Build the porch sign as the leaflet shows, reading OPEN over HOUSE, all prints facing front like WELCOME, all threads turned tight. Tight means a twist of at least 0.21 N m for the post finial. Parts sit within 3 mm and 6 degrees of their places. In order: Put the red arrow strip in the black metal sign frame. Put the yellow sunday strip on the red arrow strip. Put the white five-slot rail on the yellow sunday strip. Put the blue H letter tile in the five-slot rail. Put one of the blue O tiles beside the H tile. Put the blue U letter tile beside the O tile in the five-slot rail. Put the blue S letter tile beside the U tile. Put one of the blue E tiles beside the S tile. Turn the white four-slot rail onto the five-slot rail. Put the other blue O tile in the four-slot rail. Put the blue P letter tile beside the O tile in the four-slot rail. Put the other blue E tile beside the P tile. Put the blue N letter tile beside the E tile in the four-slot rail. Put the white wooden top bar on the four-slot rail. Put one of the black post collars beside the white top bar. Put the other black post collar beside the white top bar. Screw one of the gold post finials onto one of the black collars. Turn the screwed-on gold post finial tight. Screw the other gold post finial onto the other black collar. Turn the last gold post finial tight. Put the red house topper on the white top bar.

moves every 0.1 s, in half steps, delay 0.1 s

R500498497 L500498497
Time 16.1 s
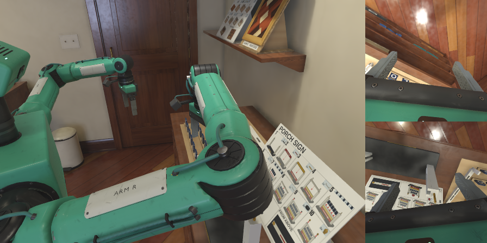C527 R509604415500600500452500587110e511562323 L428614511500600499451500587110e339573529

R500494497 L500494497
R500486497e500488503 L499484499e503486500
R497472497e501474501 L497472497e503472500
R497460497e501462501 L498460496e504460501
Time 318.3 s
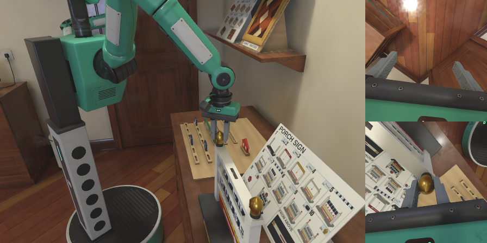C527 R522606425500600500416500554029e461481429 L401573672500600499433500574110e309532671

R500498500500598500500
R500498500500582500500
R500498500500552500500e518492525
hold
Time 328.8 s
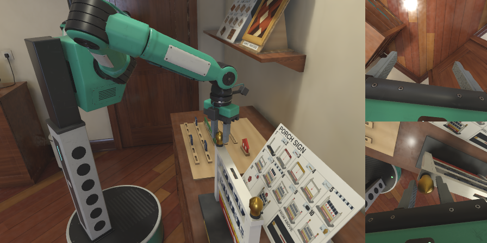C527 R522606425500600499571500429038e443510400 L401573672500600499433501574110e309533671

R497500500501390499500e490534482
R497498500500390500500
R499498499500390500500
R499498499500390500500
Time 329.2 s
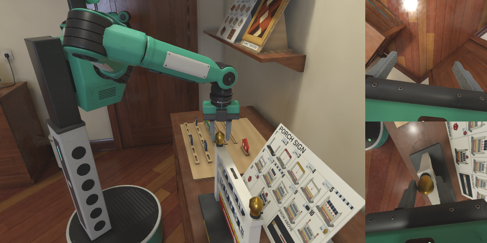C527 R522606425500600500600500502038e441517397 L401573672500600499433500574110e309532672

R499498499500392500500e494528489
R497498500500402500500
R497500500500416500500
R499500499500446500500
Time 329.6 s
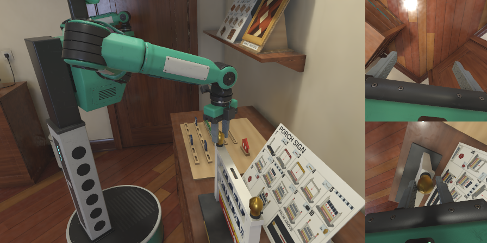C527 R522606425500600500572500569038e439522394 L401573672500600499433500574110e309532672

hold
hold
R497498500500500500462
hold
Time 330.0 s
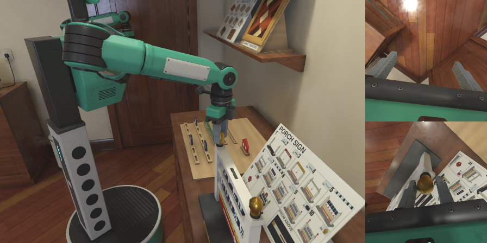C527 R522607425500600500560500580037e439523394 L401573672500600499433500574110e309532672

hold
hold
R499498501500502500500
R499498501500526500500
R499498501500556500500e503494503
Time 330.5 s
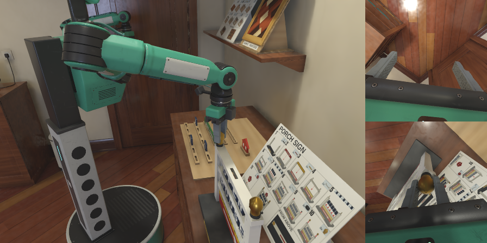C527 R522607425500600499561500579029e439523394 L401573672500600499433500574110e309532672

R499498501500582500500
R499498501500600500500
R499498501500608500500
R499498501500610500500e507476510
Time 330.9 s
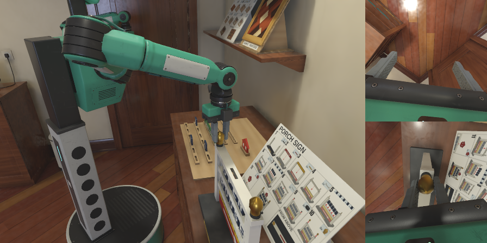C527 R522607425500600500596500529029e440520395 L401573672500600499433500574110e310532672

R499498501500610500500
R499498501500610500500
R500498503500610500500e510472515
R501498501500610500500
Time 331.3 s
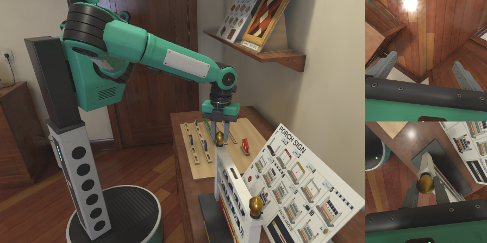C527 R522607425500600500588500452029e441514398 L401573672500600499433500574110e310532672

R501498501500610500500
R501498501500610500500e513470518
R501498501500610500500
R500498500500610500500
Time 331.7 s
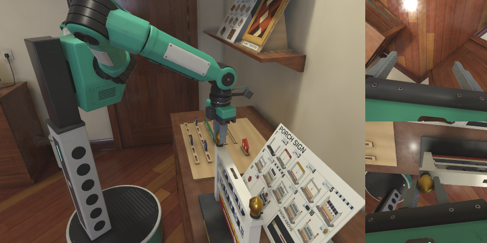C527 R521607425500600500528500404029e443508401 L401573672500600499433500574110e310532672

R500498500500610500500e520466525
R500498500499610501500
R500498500500610500500
R500498500500610500500e522462532
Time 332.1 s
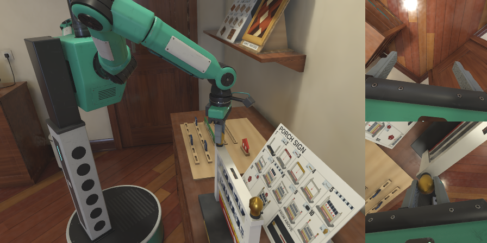C527 R522607425500600500451500413029e447500406 L401573672500600499433500574110e310532672

R500498500500610500500
R500498500499610501500
R500498500499608501500e529462542
R500498500499606501500
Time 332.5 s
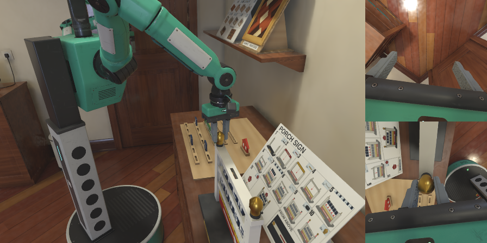C527 R522607425500600500403500474029e452492414 L401573672500600499433500574110e309532672

R499498499500598500500
R499498499500586500500
R499498499499568501500
R499498499499552501500e519486524
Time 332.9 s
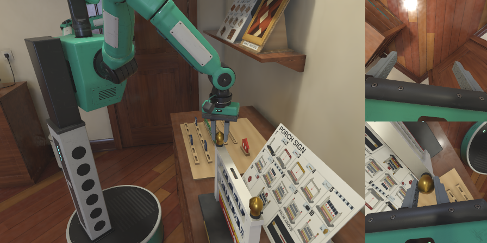C527 R522607425501600500408501540029e457485423 L401573673500600499433500574110e309532671

R499498499500544500500
R499498499500542500500
R499498499500542500500
R500498500500544500500
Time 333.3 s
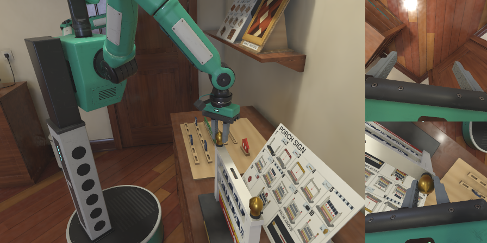C527 R522607425500600500426501567029e460482428 L401573672500600499433500574110e309532671

R499498499500544500500
R499498499500544500500
R499498499500544500500
R499498499500542500500
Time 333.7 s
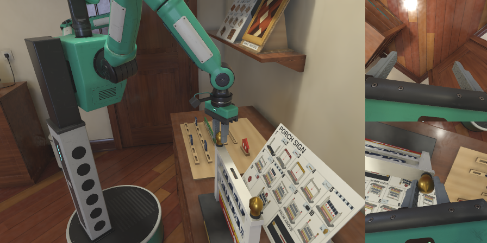C527 R522607426500600500450501587029e464480433 L401573673500600499433500574110e309532671

R499498499500530500500
Re503498503
hold
R496498499
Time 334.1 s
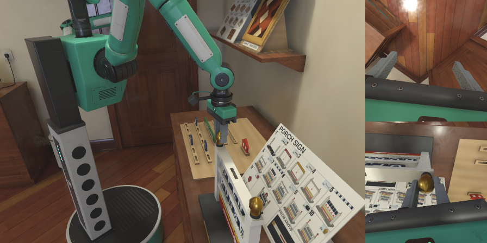C527 R522607426500600500465500594029e466478436 L401573672500600499433500574110e309532671

R496498499500502500515
hold
hold
hold
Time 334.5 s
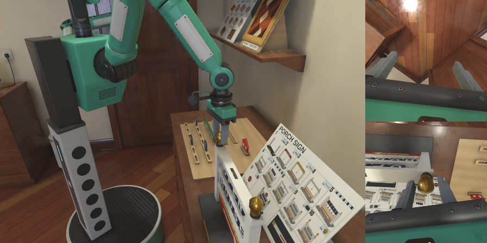C527 R522607426500600499466500594044e466478436 L401573672500600499433500574110e309532671

hold
hold
R500498500500494500500
R499498499500486500500
R499498499500476500500
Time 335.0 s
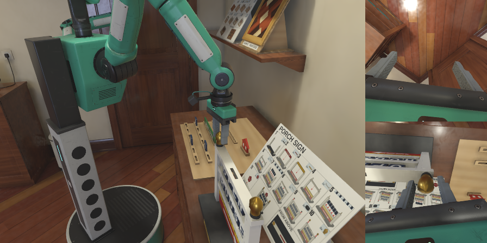C527 R522606426500600499463501593044e466478435 L401573672500600499433500574110e309532671

R499500499500470500500
R497500500501464499500
R497498500501462499500
R499498499500460500500
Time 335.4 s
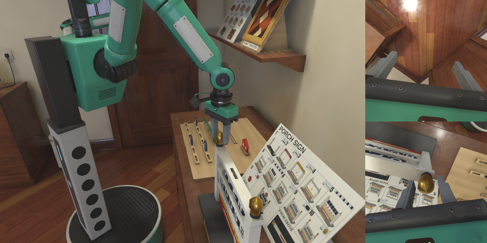C527 R522607426500600500443500582044e464480432 L401573672500600499433500574110e309532671

R499498499500460500500e487514476
R499500499500460500500
R497500500500462500500
R499498499500462500500
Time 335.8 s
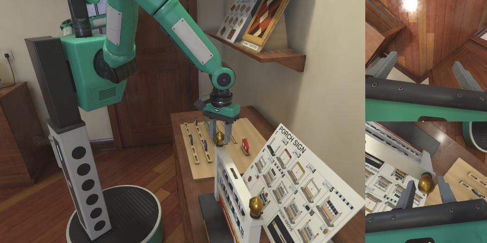C527 R522607425500600500421500562044e460482428 L401573672500600499433501574110e309532671

R499498499500460500500
R499498499500460500500
R497500500500462500500e485516478
R497500500500462500500
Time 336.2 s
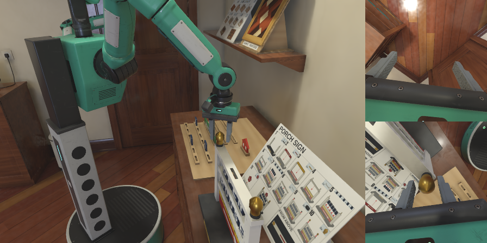C527 R522606425500600500407500537044e458484424 L401573672500600499433501574110e309532671

R499498499500460500500
R499498499500460500500
R499498499500460500500
R497500500500462500500
